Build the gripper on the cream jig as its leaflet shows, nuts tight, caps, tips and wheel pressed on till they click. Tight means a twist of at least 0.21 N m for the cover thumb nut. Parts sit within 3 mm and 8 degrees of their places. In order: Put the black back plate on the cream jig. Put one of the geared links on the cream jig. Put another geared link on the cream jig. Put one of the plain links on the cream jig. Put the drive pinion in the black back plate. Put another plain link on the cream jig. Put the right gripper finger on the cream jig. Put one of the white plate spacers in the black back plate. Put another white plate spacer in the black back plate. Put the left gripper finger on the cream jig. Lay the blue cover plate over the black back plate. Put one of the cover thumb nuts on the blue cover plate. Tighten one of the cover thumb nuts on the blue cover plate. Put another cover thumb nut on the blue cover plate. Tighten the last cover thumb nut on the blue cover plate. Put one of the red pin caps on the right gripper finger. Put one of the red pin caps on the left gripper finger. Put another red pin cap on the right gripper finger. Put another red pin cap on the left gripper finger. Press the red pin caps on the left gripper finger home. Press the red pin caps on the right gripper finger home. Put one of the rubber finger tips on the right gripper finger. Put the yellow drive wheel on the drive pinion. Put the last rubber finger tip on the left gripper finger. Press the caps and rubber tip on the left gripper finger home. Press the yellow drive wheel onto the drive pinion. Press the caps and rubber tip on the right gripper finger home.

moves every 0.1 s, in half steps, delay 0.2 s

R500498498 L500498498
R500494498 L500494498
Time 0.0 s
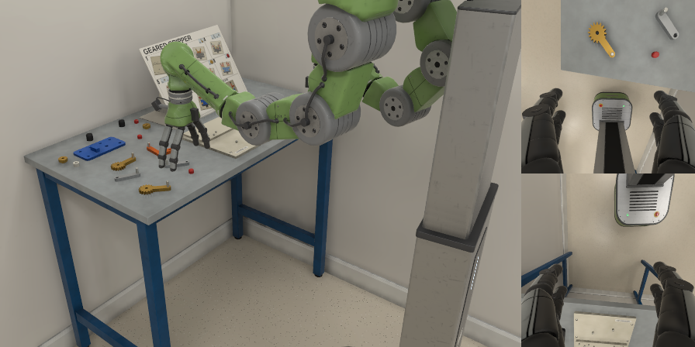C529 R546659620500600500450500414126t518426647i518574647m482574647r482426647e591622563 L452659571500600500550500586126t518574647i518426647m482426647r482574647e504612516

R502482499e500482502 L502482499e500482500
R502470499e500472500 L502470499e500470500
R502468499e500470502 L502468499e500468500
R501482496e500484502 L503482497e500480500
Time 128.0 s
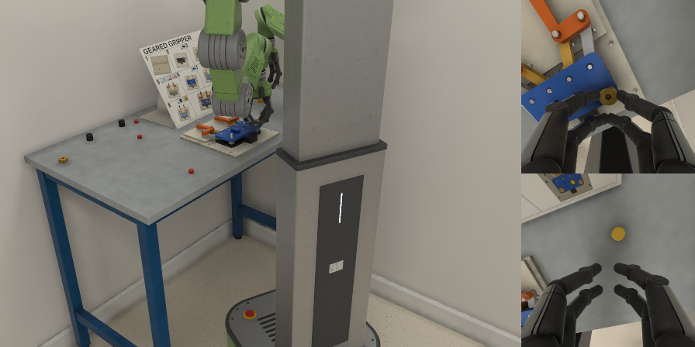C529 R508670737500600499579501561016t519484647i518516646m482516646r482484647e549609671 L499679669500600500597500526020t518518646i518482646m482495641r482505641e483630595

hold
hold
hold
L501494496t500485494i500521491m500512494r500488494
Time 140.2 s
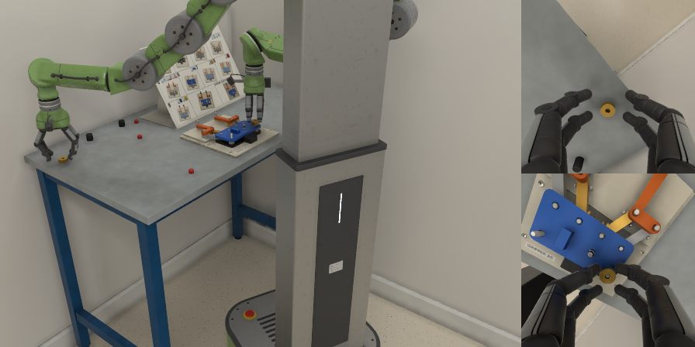C529 R497675673500600500508500600017t518484647i518517646m482517647r482484647e567612639 L349683620500600500402500482047t518532646i518469647m482469646r482531646e424612605

R505520497500502502500t500505500i500495500m500495500r500505500
R502510499t500505500i500495500m500495500r500505500
R502504499t500505500i500495500m500495500r500505500
R502500500500506500500t500505500i500495500m500494500r500501500
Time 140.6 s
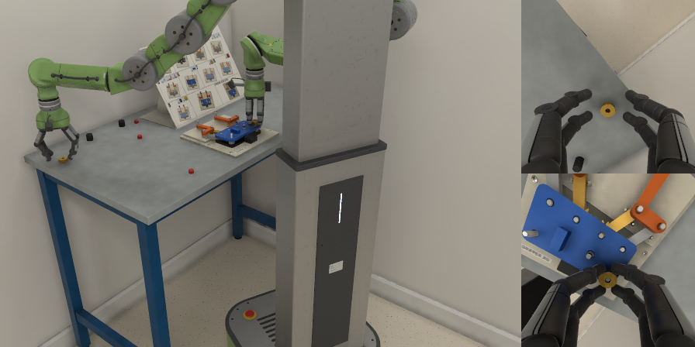C529 R497679673500600500509500600006t518490647i518512647m482511647r482489647e567614639 L349683620500600500402500482047t518532646i518469647m482469646r482531646e424612605

R502500500500540500500t500505498i500494497m500493497r500507497
R502500500500578500500t500514492i500479489m500478488r500522488
R502500499500604500500t500523485i500469479m500468478r500533479
R502498499500614500500t500525484i500466477m500465476r500535476
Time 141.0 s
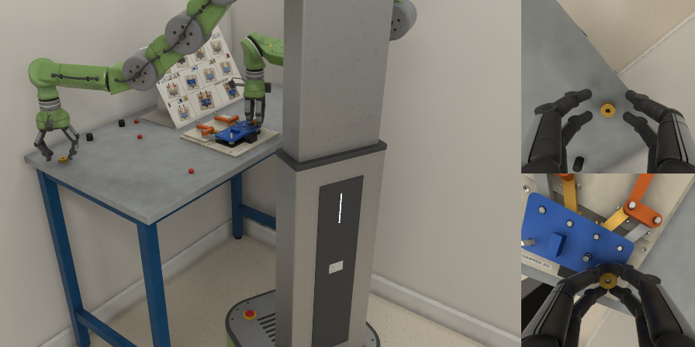C529 R497679673500600500527500596000t518493647i518507646m482507647r482492646e567614639 L349683620500600500402500482047t518532646i518469647m482469646r482531646e424612605

R502496499500618500500t500525484i500466476m500465475r500535476
R502496500500618500500r500534476
R502496500502618500500m500467476
R502498499502618500500
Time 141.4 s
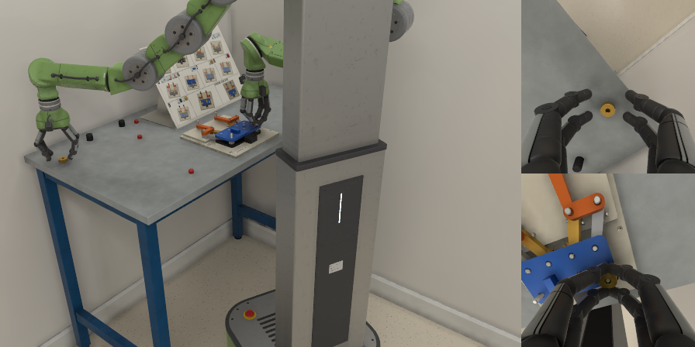C529 R497680673500600500588500547000t519496645i518505645m482504645r482498644e567617639 L349683620500600500402500482047t518532646i518469647m482469646r482531646e424612605

R502498500500618500500r500531478
R502498500500618502500
R502498500500618500500t499522487i500469480m500470479r500528481
R502498499500618500500t499523485i500467478m500468477r500529479
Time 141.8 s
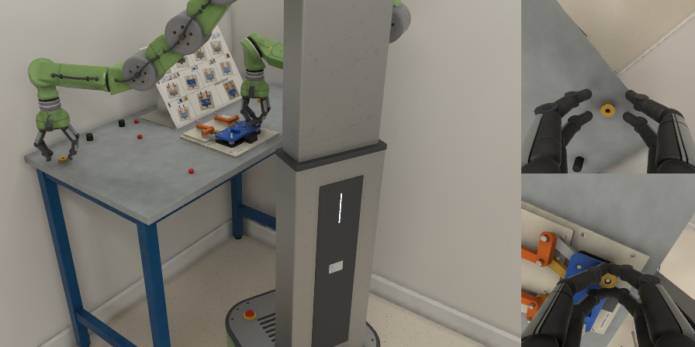C529 R497680673500600500594500466000t520496645i518506645m482504645r482498644e567620639 L349683620500600500402500482047t518532646i518469647m482469646r482531646e424612605

R502498499500618500500t499524485i500466477m500467476r500531478
R502498499500620500500
R502496499500620500500
R502496499500618502500
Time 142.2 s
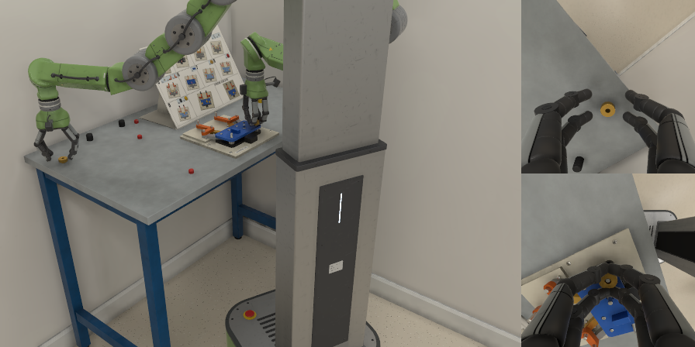C529 R497680673500600500537500407000t519496645i518506645m482504645r482498644e567623639 L349683620500600500402500482047t518532646i518469647m482469646r482531646e424612605

R502498499500618502500
R502498499500618500500
R502498499500618500500e495504503
R502498500500618500500
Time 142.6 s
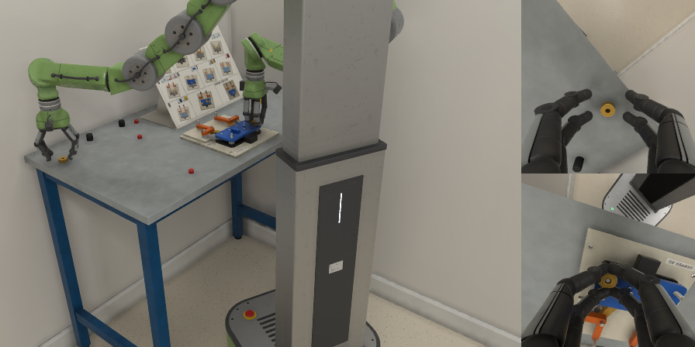C529 R497680673500600500455500411000t519496645i518506645m482504645r482498644e567626639 L349683620500600500402500482047t518532646i518469647m482469646r482531646e424612605

R502498499500620502500
R502498499500620502500
R502498499500618502500
R502498499500618500500
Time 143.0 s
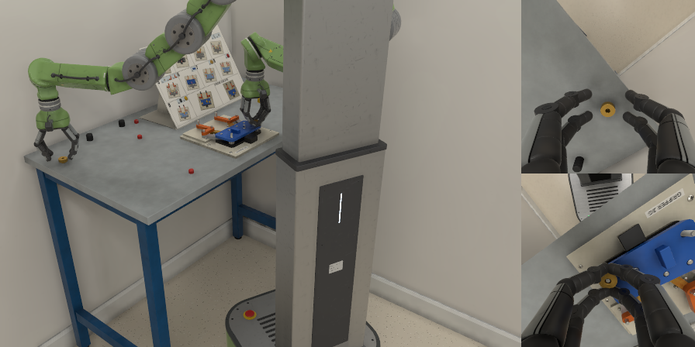C529 R497680673500600501403500475000t519496645i518506645m482504645r482498644e566628639 L349683620500600500402500482047t518532646i518469647m482469646r482531646e424612605

R502498499500618500500
R500498498500618500500
R502498499500612502500
R502498500500600502500
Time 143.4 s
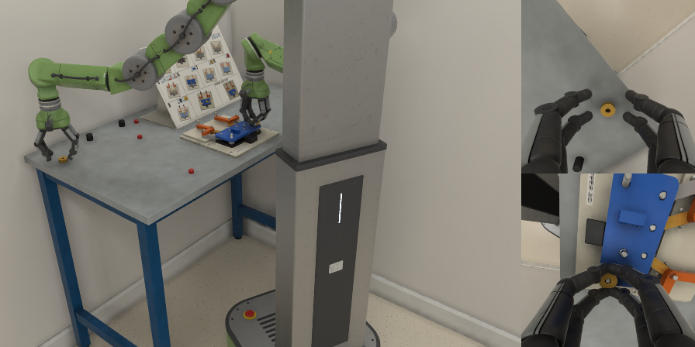C529 R497680673500600501417500555000t519496645i518505645m482504645r482498644e566630639 L349683620500600500402500482047t518532646i518469647m482469646r482531646e424612605

R502498500500562500500
R502496500500524500500
Rt499522487i500469480m500469479r500528481
Rt499517491i500475486m500476485r500521487
